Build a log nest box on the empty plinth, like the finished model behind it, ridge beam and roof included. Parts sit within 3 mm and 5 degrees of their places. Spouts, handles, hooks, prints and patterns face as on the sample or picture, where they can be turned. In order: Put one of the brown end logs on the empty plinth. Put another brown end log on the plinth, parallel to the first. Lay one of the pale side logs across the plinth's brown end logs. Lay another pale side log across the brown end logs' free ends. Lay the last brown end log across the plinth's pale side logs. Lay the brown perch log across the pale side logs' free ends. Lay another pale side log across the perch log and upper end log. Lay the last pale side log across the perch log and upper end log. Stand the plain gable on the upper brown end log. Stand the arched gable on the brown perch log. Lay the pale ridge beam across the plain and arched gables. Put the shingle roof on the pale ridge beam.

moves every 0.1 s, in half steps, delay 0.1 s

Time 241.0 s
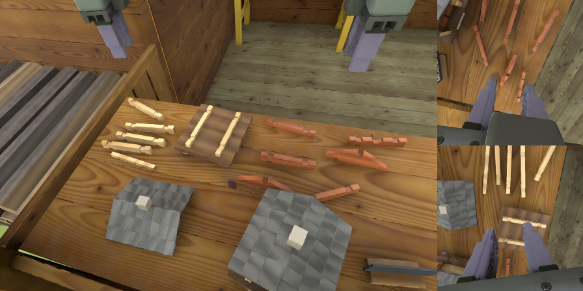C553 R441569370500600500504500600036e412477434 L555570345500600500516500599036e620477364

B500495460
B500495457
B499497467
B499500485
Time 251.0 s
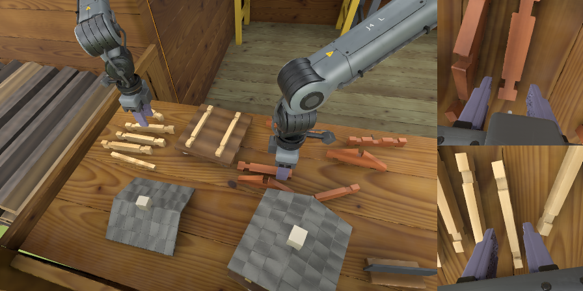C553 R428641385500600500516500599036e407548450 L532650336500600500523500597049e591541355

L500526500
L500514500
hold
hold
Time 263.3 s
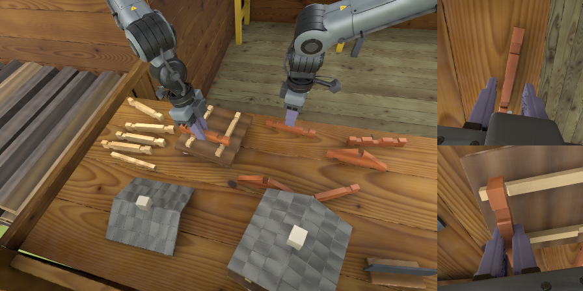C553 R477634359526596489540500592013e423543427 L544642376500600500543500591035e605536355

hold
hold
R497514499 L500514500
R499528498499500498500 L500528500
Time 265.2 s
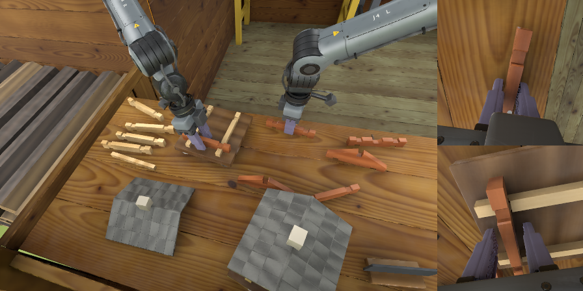C553 R477643359527596488540500592036e424548427 L545653376500600500542500591013e604544355

hold
R500498500 L498496501
R500484500 L494482501
R498466501e490472503 L485464501
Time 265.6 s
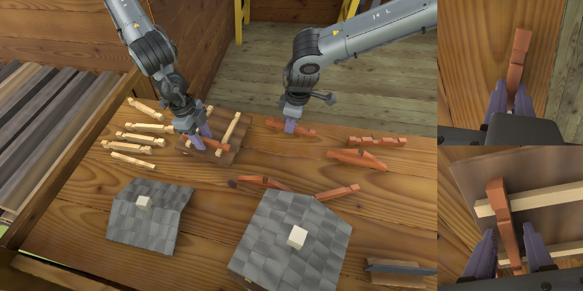C553 R477642359527596488540500592036e424548427 L544651376500600500542500591012e603543355

R490450503e485466506 L471436505e476458493
R478446510 L456414508
R446462527503496505500 L436414512
R415482544504490511500 L418430517
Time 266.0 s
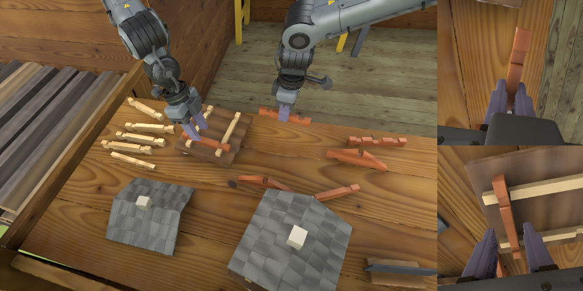C553 R471632362526596489539500592036e419541431 L535635377500600500542500591012e596533354

R397500554507486517500 L401458520
R390514558509482520500 L391482521500498500500
R392518557508480523500e474478532 L389496522e384500522
R392520557506480524500e476480531 L387502523
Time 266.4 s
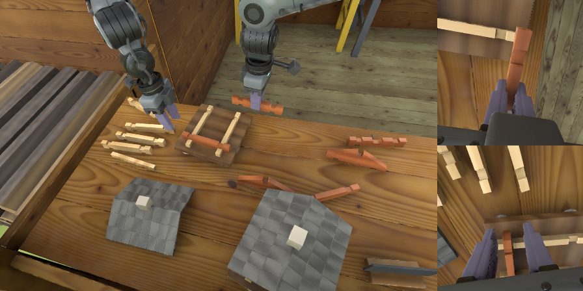C553 R448633375512599497526500596036e411536439 L511629382500600500541500591012e573531356

R398526551504482520500e478490530 L394510519
R413534545504488516500 L409520518500498500500
R443532529502494508500 L439522513
R470526516 L466520505
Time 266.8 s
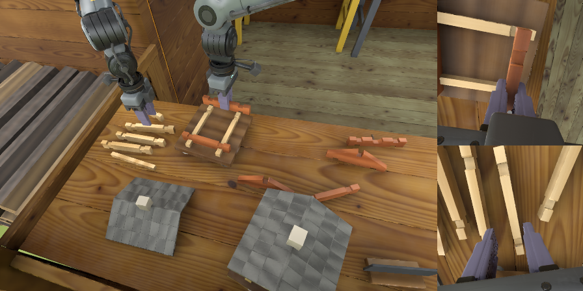C553 R429640384501600500517500599036e407536445 L491632386501600500540499592012e555535364

R489514506 L488514500
R497504499499500503500
R499500498
R500500500500500500500
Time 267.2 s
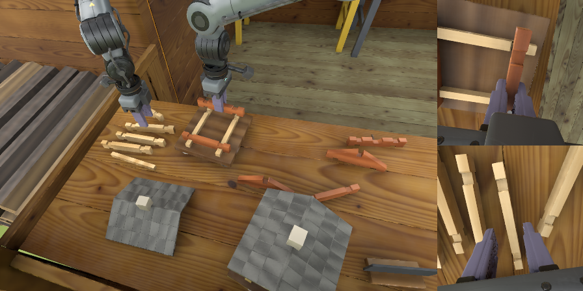C553 R427642385499600500516500599036e407537446 L490634386500600500540500592012e553536365

R500502500 L500502500
R500512500 L500514500
R502526499 L502528499
R501538502 L503532501498500501500
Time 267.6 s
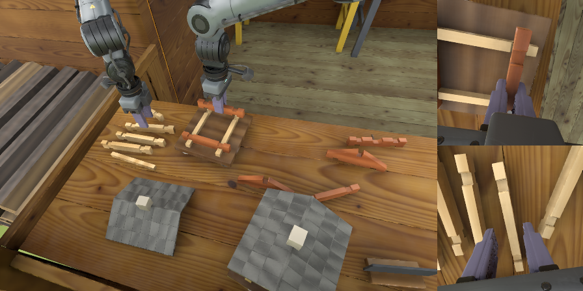C553 R427645385500600500516500599036e408538445 L490637386501600500540500592012e553538365

R501542502 L501530502
R500536500 L498522501
R499526498 L500516500
R500514500
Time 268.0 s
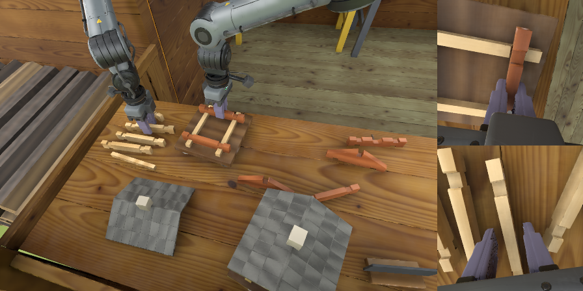C553 R427652385500600500516500599036e409543444 L490642386500600499540501592012e552541366

L500502500
hold
hold
R500500500500500500464 L500500500500500500523
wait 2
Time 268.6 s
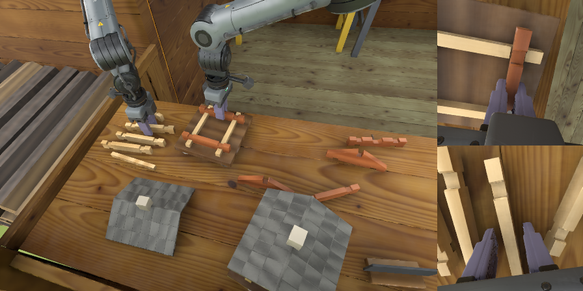C553 R427653385500600500516500599036e409543444 L490643386500600499540501592012e552542366

hold
hold
hold
R502490499 L500490500
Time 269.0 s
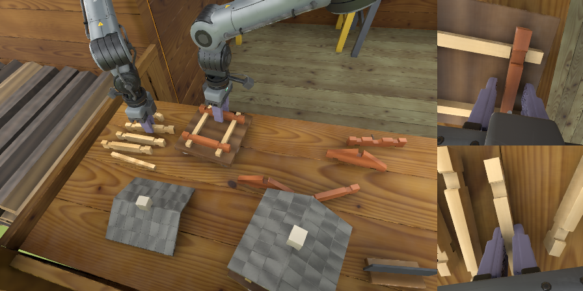C553 R427653385500600500516500599013e409543444 L490643386500600499540501592035e552542366

R508474498 L502474499
R518456495500498500500 L505456493
R529438491500494500500e498464496 L509444488e520460487
R541428487500486500500e503458489 L529452470500498500500e536462478
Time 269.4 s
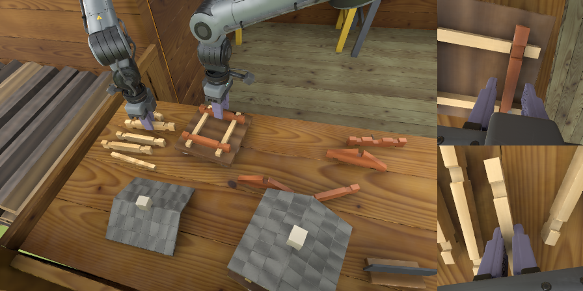C553 R430646385500600500515500599013e408538444 L491636385500600499540501592035e555536364

R551430486502476499500e508460482 L558472443502494499500e565474469
R562440484502464499500 L579492423502486499500
R572452481500454500500 L586506416500480500500
R576466481500448500500 L586512415500476500500
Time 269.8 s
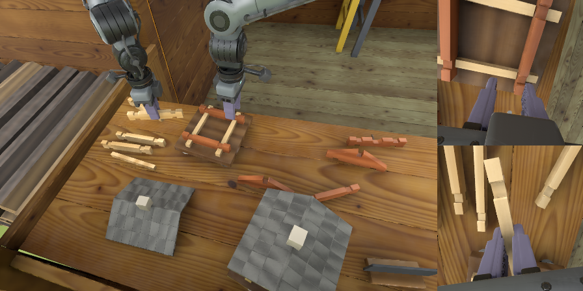C553 R442631381500600500493500600013e411530439 L504631372500600500533500594035e572533357

R581482481502444499500 L586514415500472500500
R583490477502444499500 L586514415500470500500e585500488
R584494479500444500500 L585514415500472500500e579494494
R584496479500444500500 L585514415500472500500
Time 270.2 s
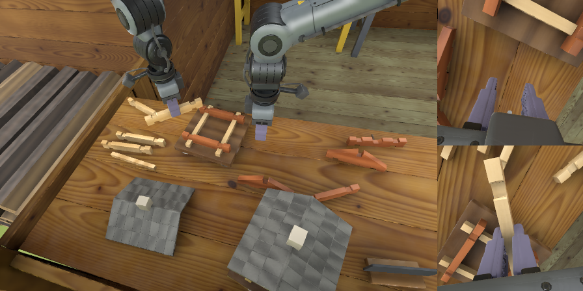C553 R460627377500600500452500588013e420528428 L523634353500600500512500599035e592533354

R583496477499446498500e551484452 L585514415500472500500
R583496477499448498500e555486454 L585514415500472500500
R582500478500450500500 L585514415500472500500
R579506482500456500500 L584516420500476500500
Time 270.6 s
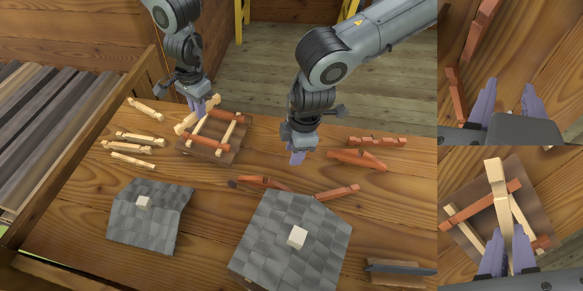C553 R479626372500600500420500560013e433526417 L542637334499600500490500600035e606534355

R575510482500466500500 L579516423500482500500
R559516486500476500500 L563518436499490498500
R538518491 L540516460
R518514495499498498500 L519512481e499502498
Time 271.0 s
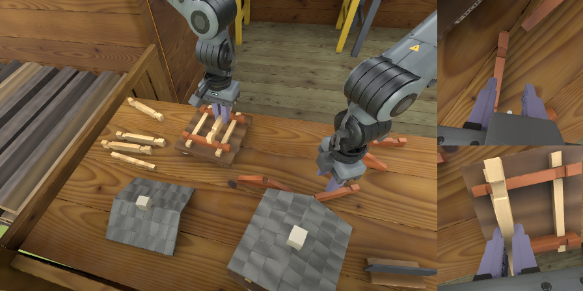C553 R494629368500600500408500540013e444529411 L558640318500600500479500598035e611536356

R506506499 L505506493e497496499
hold
R500500500
hold
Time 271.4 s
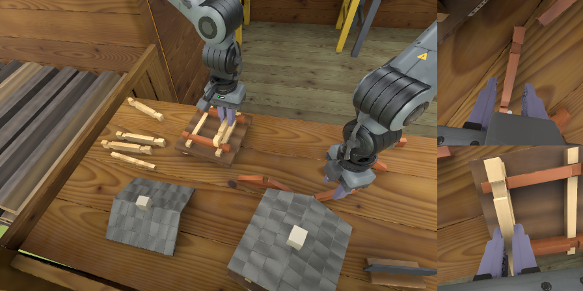C553 R495630368501600500408501540013e444529410 L560642317500600500479500598035e610535355

R500508500501500502500
R500524500
R500534500
R500532500498500501500
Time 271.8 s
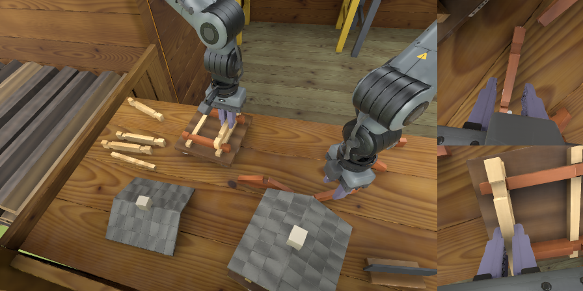C553 R495635368500600501408500540013e446532410 L560641317500600500479500598035e610535355

R500524500
R500518500
R499512498
R500506500
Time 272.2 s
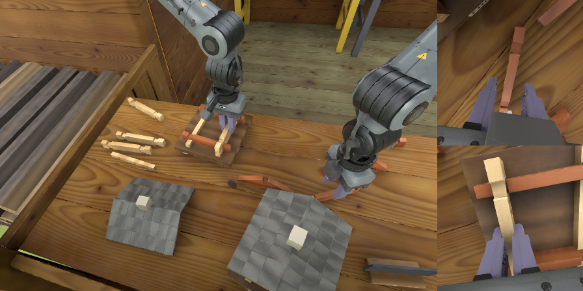C553 R495639368500600500408500540013e447535410 L560641317500600500479500598035e610535355

hold
hold
R500502500500500500519
hold
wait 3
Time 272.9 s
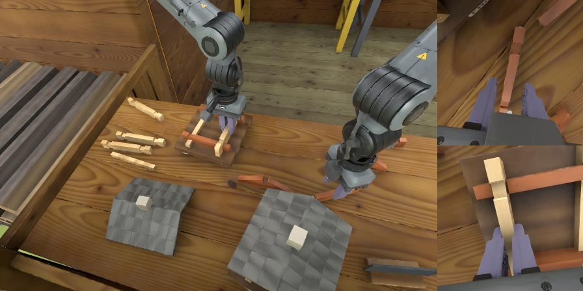C553 R495640368500600500408500540024e447535410 L560642317500600500479500598035e610536355

L500500500
R500488500
R500470500
R496454500
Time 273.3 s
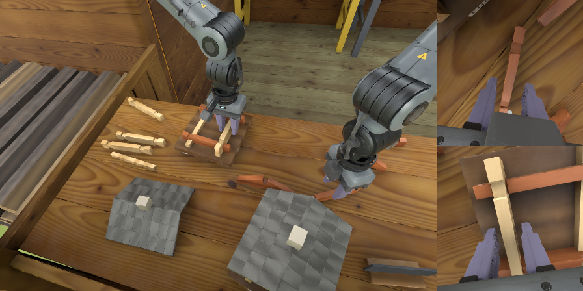C553 R495638368500600500408500540032e446533410 L560642317500600500479500598035e610535355

R487444500
R459456504500510500500
R419480506500526500500e442480532
R394502510502544499500
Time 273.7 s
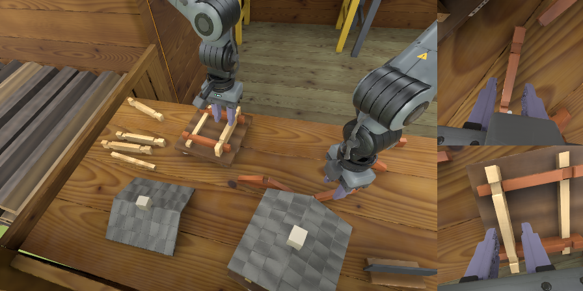C553 R489628368500600500411500545032e438527414 L560641317500600500479500598035e610535355

R393514508502560499500
R400520509500568500500
R402520508500568500500
R400520509500568500500
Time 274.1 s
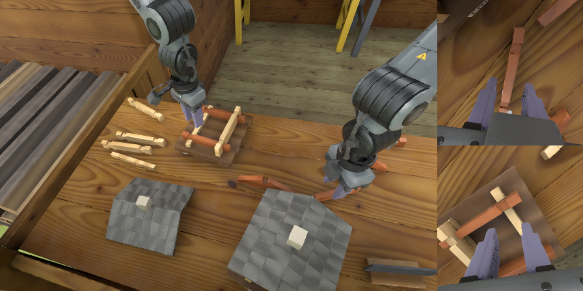C553 R465631370500600500441500580032e424531424 L560642317500600500479500598035e610535355

R399518507500570500500
R401518506500570500500
R402518508500568500500e469510535
R400520509500564500500
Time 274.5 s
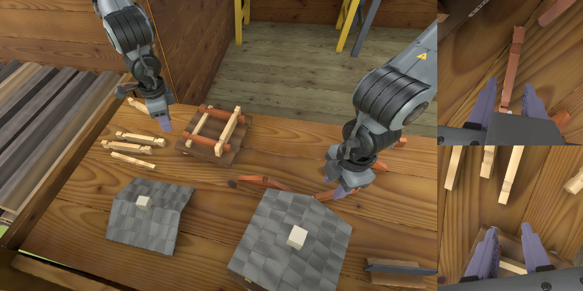C553 R443635372501600500491500600032e415535434 L560642317500600500479500598035e610535356

R397522508500554500500
R414524506500536500500
R446524505501516502500
R473518501
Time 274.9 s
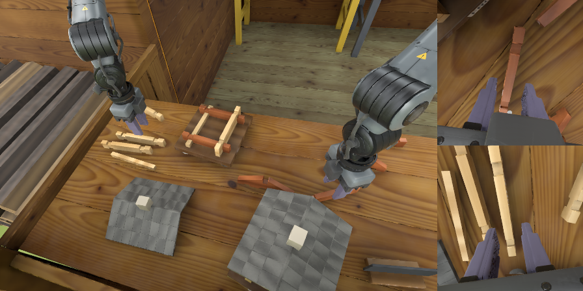C553 R423640374501600500525499597032e412538438 L559642317500600500479500598035e610535355

hold
hold
hold
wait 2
R500512500
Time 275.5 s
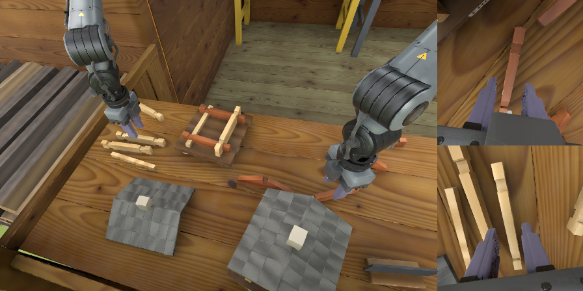C553 R421642374500600501526499597032e412539438 L560642317500600500479500598035e610535355

R500526500
R500538500498502501500
R501540497
R500536500
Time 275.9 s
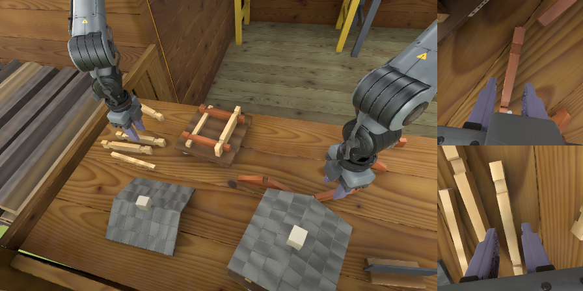C553 R421648374500600500526500596032e414543437 L560642317500600500479500598035e610535355

R500526500
R500514500
hold
hold
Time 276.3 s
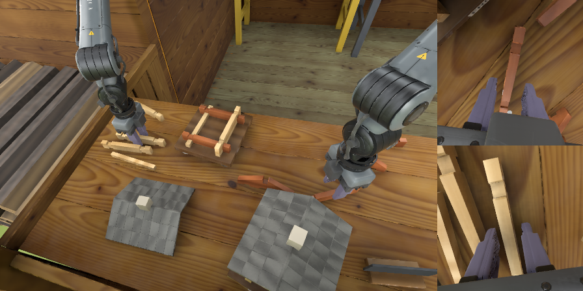C553 R421653373500600500527500596032e415545436 L560642317500600500479500598035e610535355

hold
R500500500500500500468
hold
hold
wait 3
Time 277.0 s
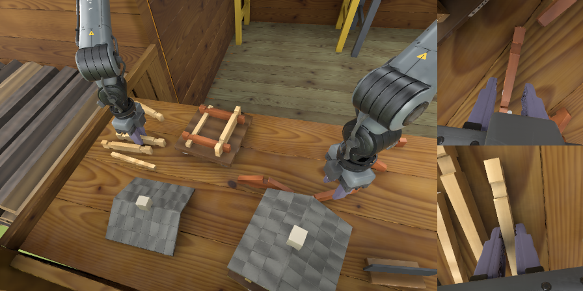C553 R421653373500600500527500596013e415545436 L560642317500600500479500598035e610535355

hold
hold
R504488500
R510470501
R524446503500492500500
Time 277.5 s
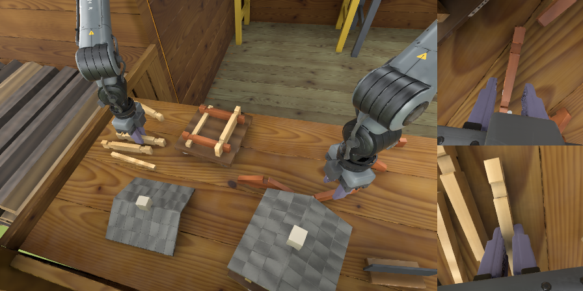C553 R422651374500600500526500596013e414543437 L560642317500600500479500598035e610535355

R545424503499480498500e486452508
R557424505502464499500
R562444505502446499500
R566462505502436499500
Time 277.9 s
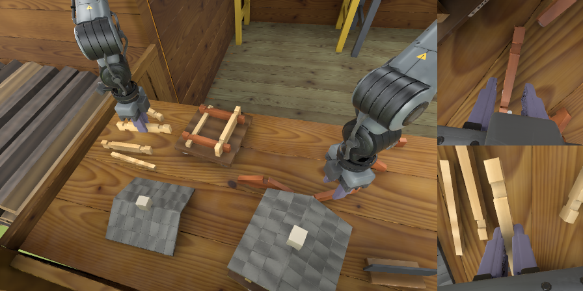C553 R432636374500600500505500600013e412534438 L560642317500600500479500598035e610536355

R567474506500432500500
R569480506500432500500
R569484506502432499500e520476473
R568484504500432500500
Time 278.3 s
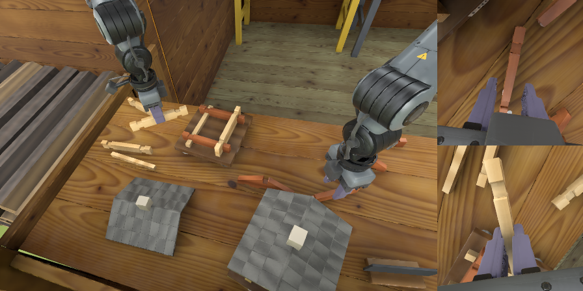C553 R447630376500600500455500589013e416529433 L560642317500600500479500598035e610536355

R569484506500432500500
R573490508502434499500
R579498507502438499500
R571506505500454500500
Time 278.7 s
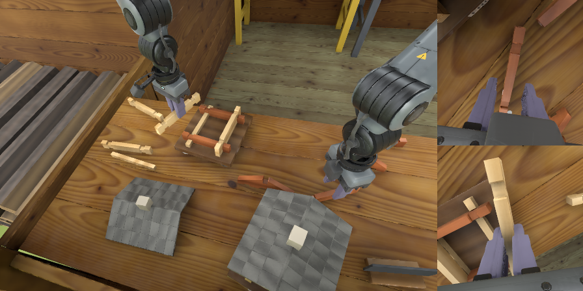C553 R463628377500600501416500554013e422526426 L560642317500600500479500598035e610536355

R549516503500476500500
R526518502
hold
R500500500499500498500
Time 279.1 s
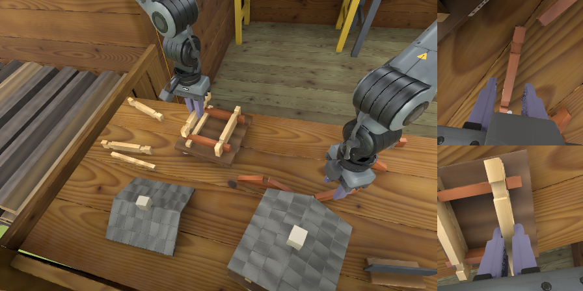C553 R473630378500600501408499540013e426528423 L560642317500600500479500598035e610536355

hold
R500500500
R500510500 L500508500
R500524500498500501500 L500520500501498502500
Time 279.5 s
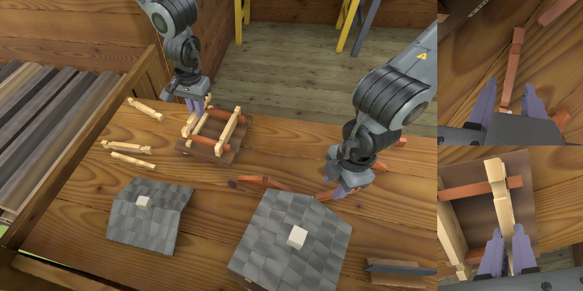C553 R472631378501600501408500540013e425528423 L560642317500600500479500598035e610536355

R498532501 L500530500
R498530501 L501540502
R500526500e508506493 L500540500
R500520500e506506494 L500532500
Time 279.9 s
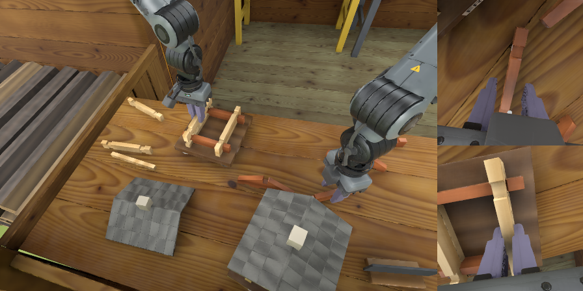C553 R472637378500600500408500540013e426531422 L560649317499600501478499598035e608541356

R499510498 L500520500
R500504500
hold
hold
